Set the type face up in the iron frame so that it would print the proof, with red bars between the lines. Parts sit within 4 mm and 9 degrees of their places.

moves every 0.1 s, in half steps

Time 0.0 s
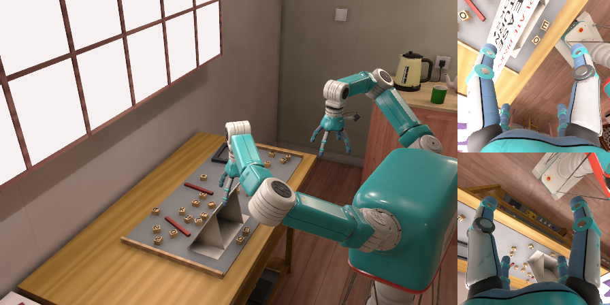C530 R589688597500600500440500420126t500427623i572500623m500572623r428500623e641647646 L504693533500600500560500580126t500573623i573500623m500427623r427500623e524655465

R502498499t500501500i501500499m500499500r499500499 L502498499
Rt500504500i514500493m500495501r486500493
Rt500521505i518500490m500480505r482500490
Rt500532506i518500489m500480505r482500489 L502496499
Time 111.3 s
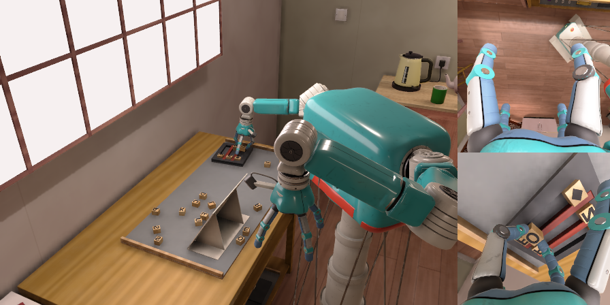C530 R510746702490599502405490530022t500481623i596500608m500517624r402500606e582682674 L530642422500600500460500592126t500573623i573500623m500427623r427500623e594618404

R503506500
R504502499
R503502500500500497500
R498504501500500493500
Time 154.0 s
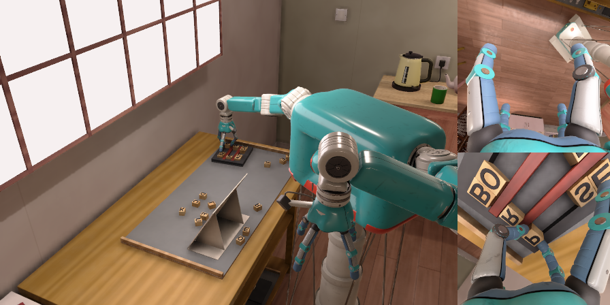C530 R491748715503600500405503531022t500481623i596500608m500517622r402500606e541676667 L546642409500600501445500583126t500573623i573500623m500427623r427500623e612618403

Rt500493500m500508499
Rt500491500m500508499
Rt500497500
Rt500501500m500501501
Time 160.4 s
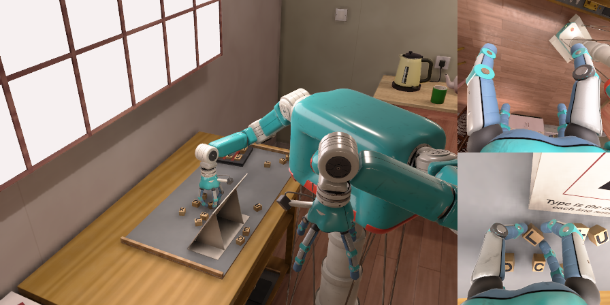C530 R477751596505599489410499456028t500479623i523500623m500520624r402500606e529698649 L546642409500600501445500583126t500573623i573500623m500427623r427500623e612618403

hold
hold
Rt500503499m500496498
Rt500504499m500495498
Rt500505498m500493497
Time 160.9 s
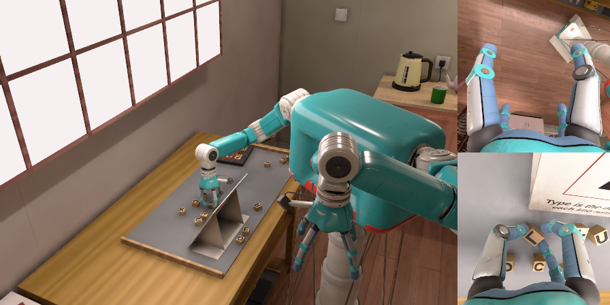C530 R477751596505599489410499456024t500481624i523500623m500518624r402500606e529698649 L546642409500600501445500583126t500573623i573500623m500427623r427500623e612618403

Rt500505498m500492497
Rm500491496
Rt500505497
hold
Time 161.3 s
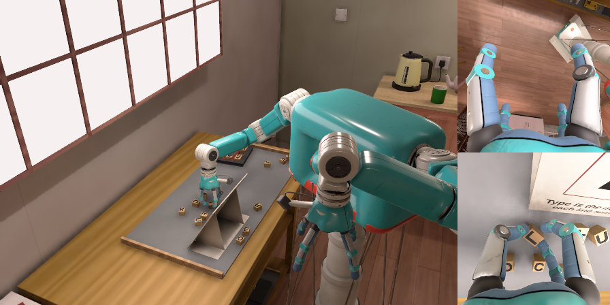C530 R477751596505599489410499456023t500481623i523500623m500517623r402500606e529698649 L546642409500600501445500583126t500573623i573500623m500427623r427500623e612618403

hold
R501490502
R501478502
R502462504
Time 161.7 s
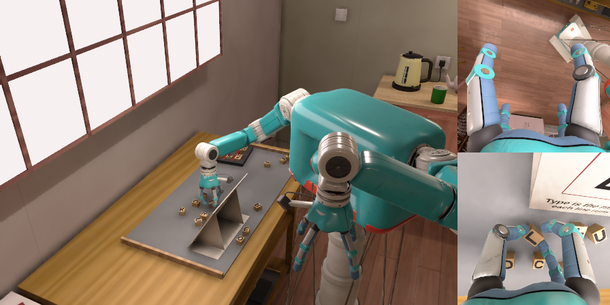C530 R477750596505599489410499456023t500481623i523500623m500517623r402500606e529697649 L546642409500600501445500583126t500573623i573500623m500427623r427500623e612618403

R503452512500502500500
R506462541501508502500
R510480573501514502500
R514492604501520502500
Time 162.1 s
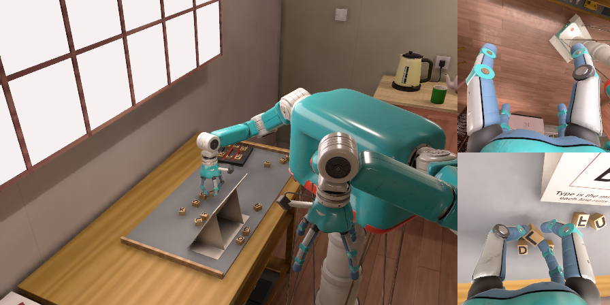C530 R478742604503599489408499461023t500481623i523500623m500517623r402500606e533692655 L546642409500600501445500583126t500573623i573500623m500427623r427500623e612618403

R515496626502526504500
R518498631503528505500e579474536
R518498631503526505500e575478527
R518498631502526504500
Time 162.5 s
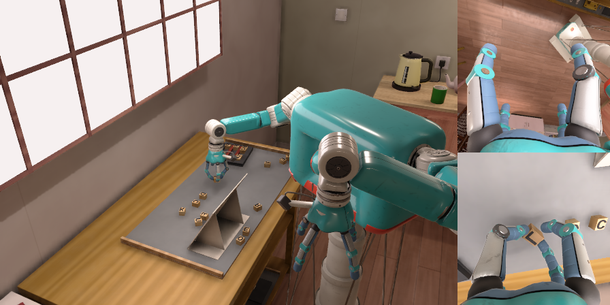C530 R481742632498599490402496480023t500481623i523500623m500517623r402500606e550686663 L546642409500600501445500583126t500573623i573500623m500427623r427500623e612618403

R516498632502526504500
R516498632500528504500
R518498631500528504500
R518498631500526504500
